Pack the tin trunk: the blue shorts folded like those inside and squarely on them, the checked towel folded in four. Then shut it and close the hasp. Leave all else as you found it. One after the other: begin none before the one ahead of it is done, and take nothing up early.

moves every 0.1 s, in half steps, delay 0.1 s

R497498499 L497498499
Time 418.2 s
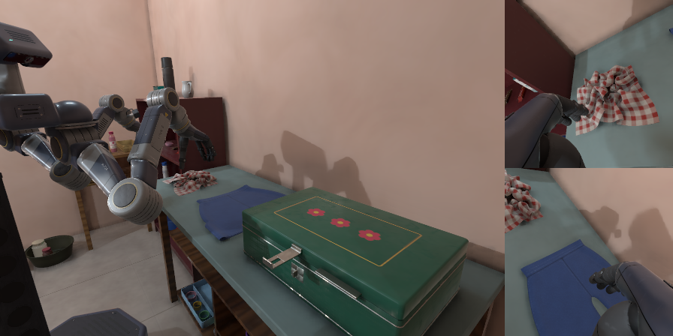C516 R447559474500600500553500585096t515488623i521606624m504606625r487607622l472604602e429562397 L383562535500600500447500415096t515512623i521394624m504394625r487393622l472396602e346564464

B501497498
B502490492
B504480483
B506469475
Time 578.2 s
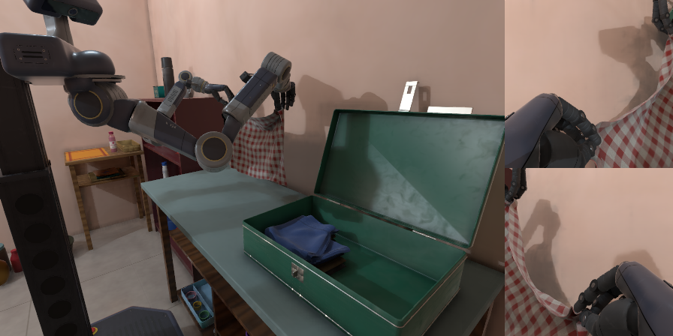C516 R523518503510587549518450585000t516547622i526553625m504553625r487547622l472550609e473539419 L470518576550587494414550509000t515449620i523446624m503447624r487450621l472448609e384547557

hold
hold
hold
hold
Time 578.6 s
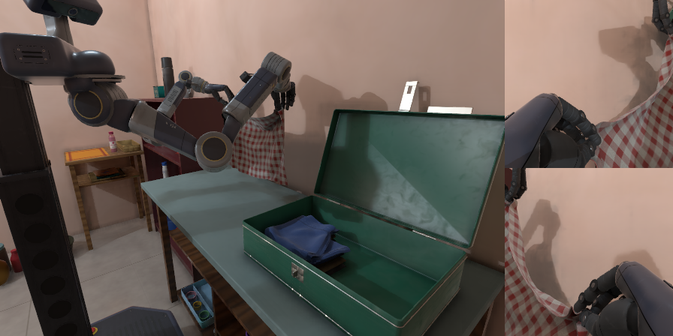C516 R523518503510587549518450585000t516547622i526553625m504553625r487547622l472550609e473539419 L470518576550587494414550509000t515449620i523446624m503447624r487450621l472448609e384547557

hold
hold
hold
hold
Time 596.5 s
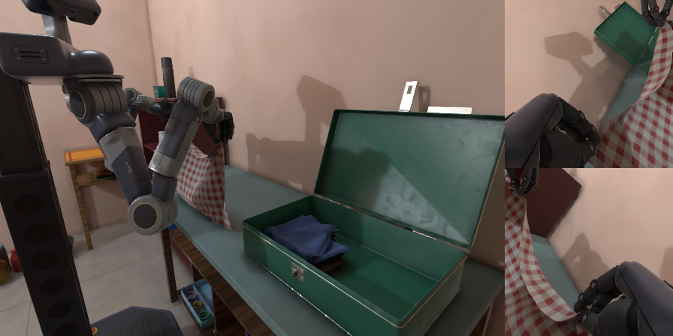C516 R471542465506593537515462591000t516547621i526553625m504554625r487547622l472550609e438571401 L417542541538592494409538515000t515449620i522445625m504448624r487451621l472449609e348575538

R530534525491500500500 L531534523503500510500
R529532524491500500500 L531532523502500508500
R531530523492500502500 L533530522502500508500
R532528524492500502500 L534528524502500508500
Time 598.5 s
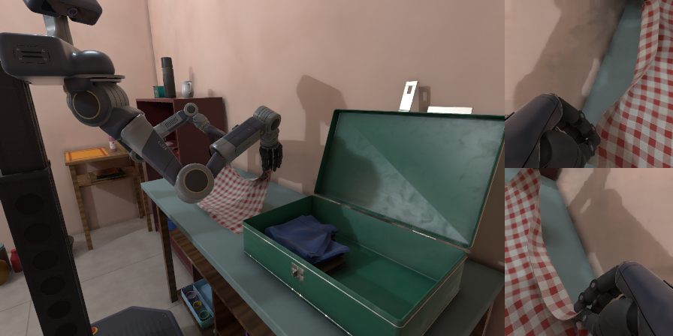C516 R512575494501600507514493599000t516547621i526553625m504554625r487547622l472550609e461557417 L458575570507600498402508518000t515449620i522445625m504448624r487451621l472449609e367562553

R535524525496500500500 L536524524502500504500
R536524527496500500500 L535524525502498504500
R536522527496500500500 L536522527502498504500
R536522527495500498500 L537522526502500504500
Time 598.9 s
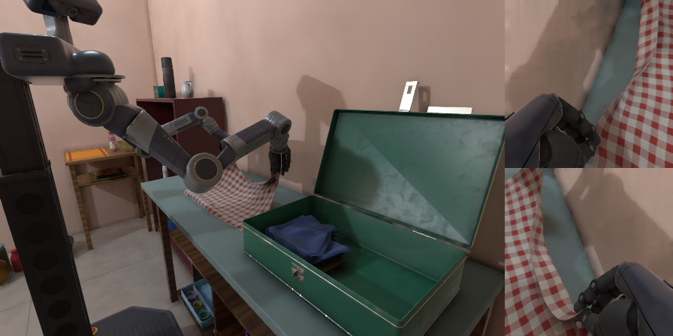C516 R520580500500600504514497599000t516547621i526553625m504554625r487547622l472550609e465551424 L466580576504600499402504517000t515449620i522445625m504448624r487451621l472449609e374557555

R536524527495502498500 L537524526502500504500
R532522524 L534522524502500504500
R519512515497500499500 L518512514
hold
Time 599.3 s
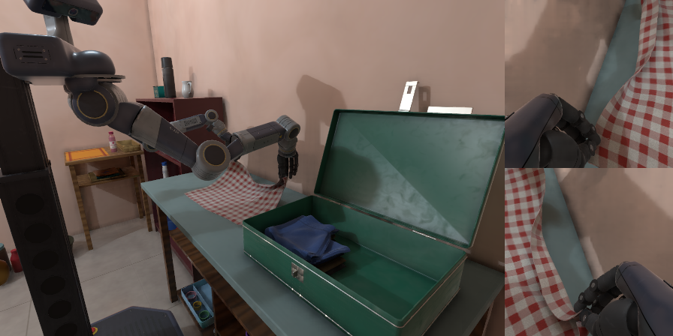C516 R528586506500600500514500599000t516547621i526553625m504554625r487547622l472550609e469546431 L474586581500600499402500518000t515449620i522445625m504448624r487451621l472449609e381550557

hold
hold
hold
hold
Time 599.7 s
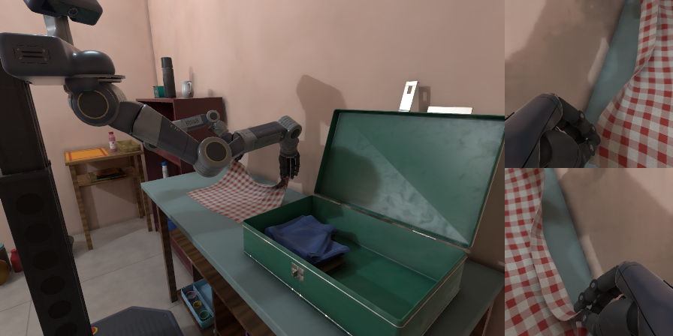C516 R528586506500600500514500599000t516547621i526553625m504554625r487547622l472550609e469546431 L474586581500600500402501518000t515449620i522445625m504448624r487451621l472449609e380551556

hold
hold
R490494489504500500500 L487490491501500497500
R484492481506498499500 L473484486500498496500
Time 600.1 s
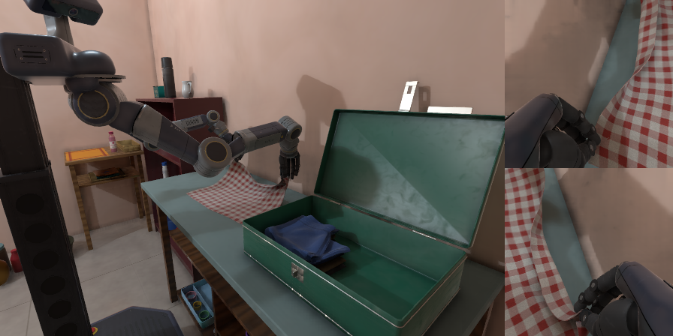C516 R528586506500600500514500599000t516547621i526553625m504554625r487547622l472550609e468547430 L474585581501600500402501518000t515449620i522445625m504448624r487451621l472449609e379552556

R480494477506498499500 L467484483500498496500
R479494479506498499500 L469484482498500496500
R481496480506498499500 L471488481497500495500
R483498479506498499500 L471492481499498494500
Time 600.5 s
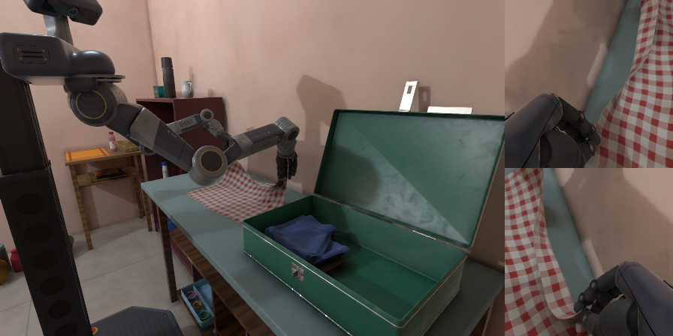C516 R524584501501600506512494599000t516547621i526553625m504554625r487547622l472550609e465552425 L467582577505600499402505517000t515449620i522445625m504448624r487451621l472449609e373558555

R481500478506500499500 L470496479500498496500
R479500479509500500500e485518474 L468496480497498495500
R479500479509498500500e484518477 L470498479497500495500
R481500478506498499500 L470498479499500494500
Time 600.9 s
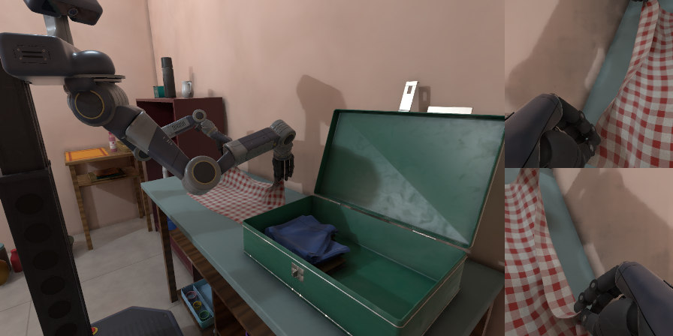C516 R521584497501599511512489599000t516547621i526553625m504554625r487547622l472550609e461557419 L461581573509600499402509515000t515449620i522445625m504448624r487451621l472449609e367564551

R481502480506498499500 L469500477499500494500
R481502480508498498500 L470500479499498494500
R481502480509498500500 L470500479499498494500
R481502480 L470498479498500492500
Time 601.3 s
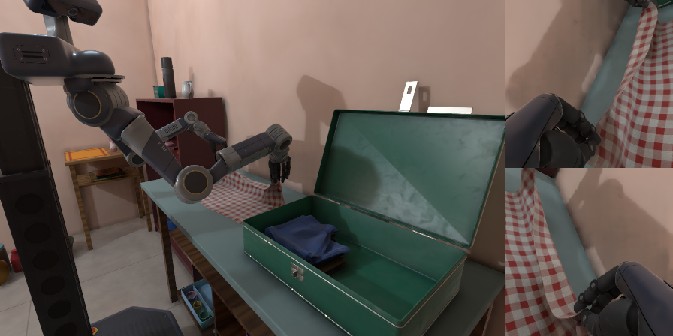C516 R517585493502599517510483598000t516547621i526553625m504554625r487547622l472550609e456562415 L455581569514599498402514514000t515449620i522445625m504448624r487451621l472449609e360570545

R481504480504500500500 L472500478498500492500
R480508481506500499500 L472502478499498494500
R481510480506498499500 L472506478498498496500
R482510482506498499500 L473508477497498495500
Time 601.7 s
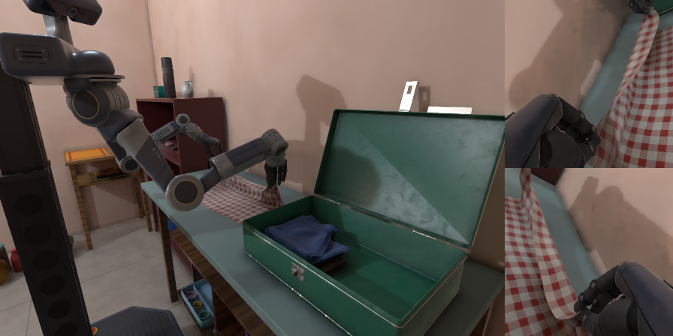C516 R512587489502598522509478597000t516547621i526553625m504554625r487547622l472550609e450566413 L449582563520598497403520513000t515449620i522445625m504448624r487451621l472449609e355575538

R482510482506500499500 L475512477499498494500
R480510483504500500500 L473516477499498494500
R483512484504498500500 L473518477499498494500
R484512486506498499500 L476518478499498494500
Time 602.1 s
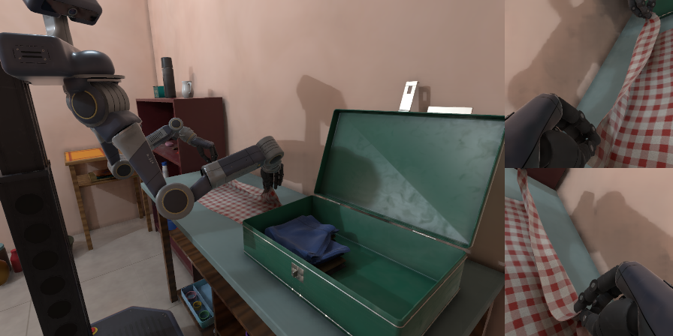C516 R509590485502597526509474596000t516547621i526553625m504554625r487547622l472550609e445570411 L443586558525597497404525511000t515449620i522445625m504448624r487451621l472449609e350579529

R483512484 L477518480500498496500
R483514484504500500500 L477518480500498496500
R482516486504498500500 L477518480499498494500
R484516486 L478520482
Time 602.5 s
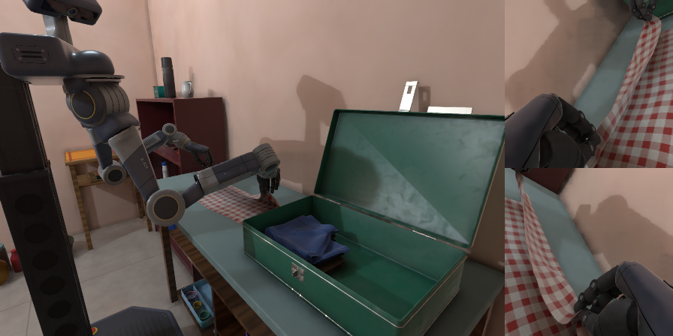C516 R506592482503596529508471595000t516547621i526553625m504554625r487547622l472550609e439573410 L439589554528596497405528510000t515449620i522445625m504448624r487451621l472449609e345581518

R484516486503498501500 L478522482498498496500
R484516486504500500500 L480522481498498496500
R485516487504500500500 L480524483500498496500
R485516487504498498500 L480526483500498496500
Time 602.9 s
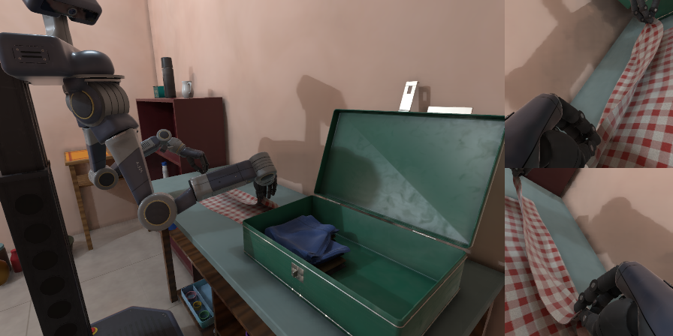C516 R503596479502595532508468595000t516547621i526553625m504554625r487547622l472550609e434575410 L435594550531595497405531508000t515449620i522445625m504448624r487451621l472449609e342582508

R485518487504498498500 L480526483500498496500
R486518489 L482526486
R492510493 L488516493499498498500
hold
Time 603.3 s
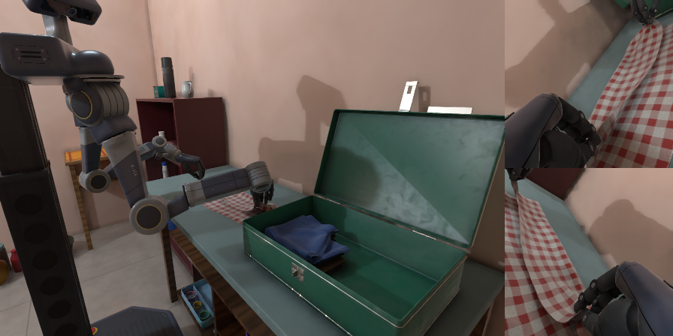C516 R500600477503594534507466594000t516547621i526553625m504554625r487547622l472550609e430577410 L432600547534594497406534507000t515449620i522445625m504448624r487451621l472449609e340582500

hold
R498500501
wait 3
R500498500 L500500500
hold
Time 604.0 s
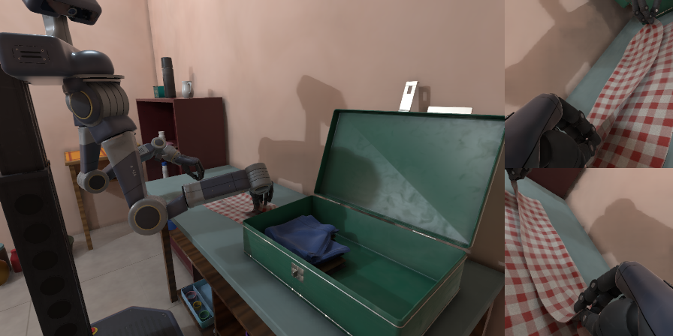C516 R500600477502594533507466594000t516547621i526553625m504554625r487547622l472550609e430577410 L432600547534594497406534507000t515449620i522445625m504448624r487451621l472449609e340582500

hold
hold
R497500499502500499500
R495502498 L494500496
R490504494 L489506492
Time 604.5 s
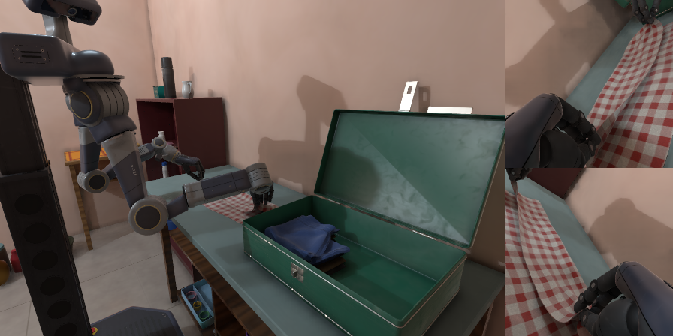C516 R500601477503594534507466594000t516547621i526553625m504554625r487547622l472550609e430577410 L432600547534594497406534507000t515449620i522445625m504448624r487451621l472449609e340582499

R488506488 L486508489
R487508486 L486508489
R488508488 L486510489
R488508488 L486510489
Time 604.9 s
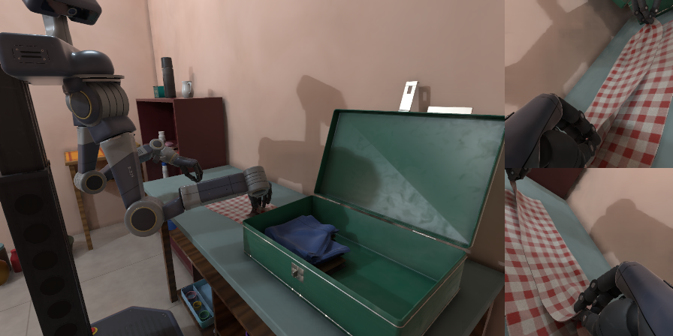C516 R498603474503594534507466594000t516547621i526553625m504554625r487547622l472550609e427578411 L429602545534594497406534507000t515449620i522445625m504448624r487451621l472449609e339581495

R486508489 L486510489
R486506489 L484508490
R488506488 L483508488
R488508488 L485510487
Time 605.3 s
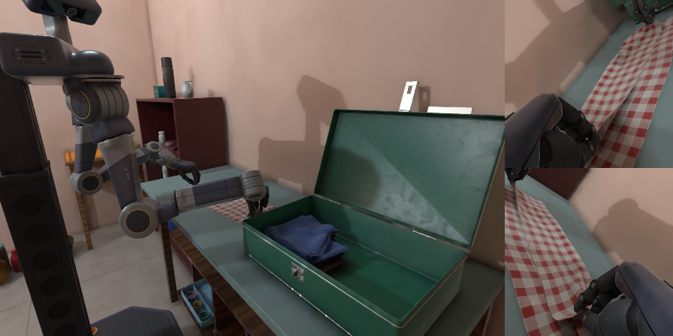C516 R496604472503594534507466594000t516547621i526553625m504554625r487547622l472550609e423579411 L426604543534594497406534507000t515449620i522445625m504448624r487451621l472449609e338580490

R488506490 L488508490
hold
R497500499
hold
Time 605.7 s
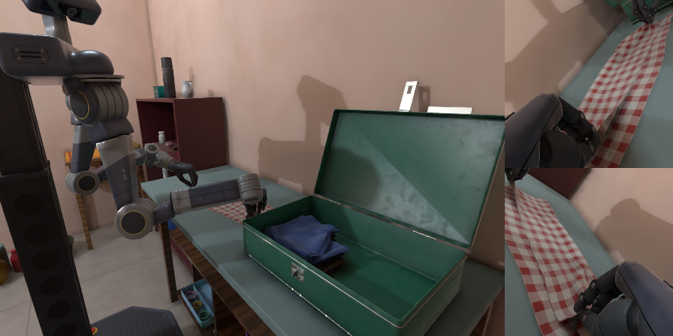C516 R494605471503594534507466594000t516547621i526553625m504554625r487547622l472550609e422580411 L425605541534594497406534507000t515449620i522445625m504448624r487451621l472449609e337579488

hold
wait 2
R493500495 L491502495e505498488
R488500490 L487504491e504494480
R488502490 L487504491
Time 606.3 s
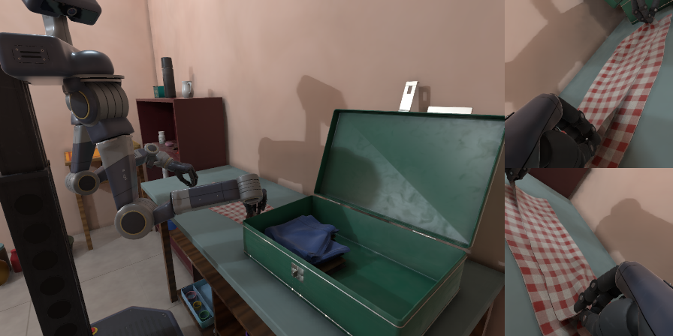C516 R493606470503594534507466594000t516547621i526553625m504554625r487547622l472550609e420580412 L424606540534594497406534507000t515449620i522445625m504448624r487451621l472449609e338579485

R489504492 L488504493
R493506495498500501500 L491506495
R496506497496500502500 L494506496501500502500
R497508499496500500500 L494508496500500504500
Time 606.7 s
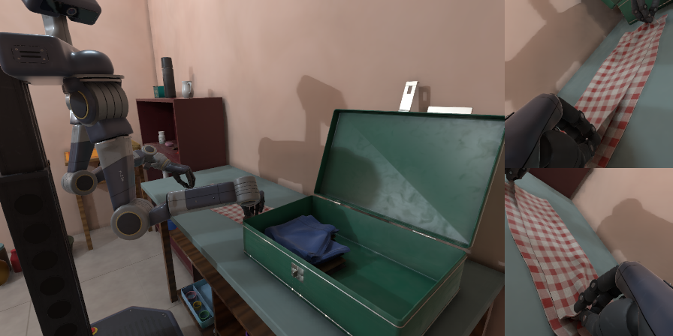C516 R492607468503594533507466594000t516547621i526553625m504554625r487547622l472550609e419580412 L422607539534594497406534507000t515449620i522445625m504448624r487451621l472449609e337578483

R496508500496500500500 L496508497501500506500
R496504500 L497506499
hold
hold
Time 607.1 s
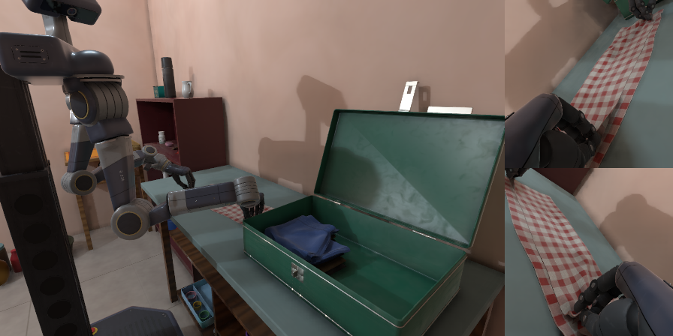C516 R492608468502595531507469595000t516547621i526553625m504554625r487547622l472550609e419580412 L421609539531595498405531507000t515449620i522445625m504448624r487451621l472449609e337578483

hold
R497498499498500501500t502518491i494486494m501493496r500501500 L499498498t503487493i498514494m501506497r500499500l500499500
R499498498496500500500t501507497i494493497m500498498r500505500l500504500 L499498498501500502500t502498499i499507497m500501499r500495500l500495501
R499498498t500492502i496503499m500504500r500511500l500509500 L497496499t500512503i499498499m500495500r500493500l500493500
R497498499497500499500t500488503i497504500l500507500 L498496501499500503500t500516504i500496500m500494501r500492500l500492500
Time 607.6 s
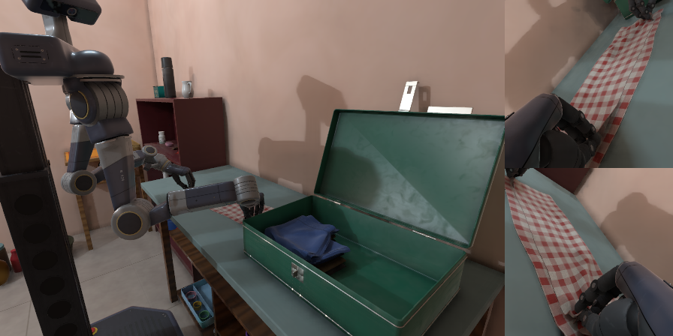C516 R492608468502596529507471595000t514547621i523554626m504555625r487550622l472552609e419580412 L421609538530595498405530507000t515450620i522445625m504447624r487448621l472446609e337578483

R497498499496500500500t502482503i498509499m501508500r500511500l500507500 Lt501520504i500494501m500491501r500492500l500491500
R497496499t501488502i498506500m500505500r500505500l500506500 L498498501501500502500t500510502i500495501r500494500
R499496498497500499500t500491500i499508500m500507500r500507500l500509500 L498498501501500502500t500507500i499494500m500494500r500493500l500493500
R499496498496500500500t500497500i500503500m500503500r500504500 L497496499t500503500i499496500r500496500
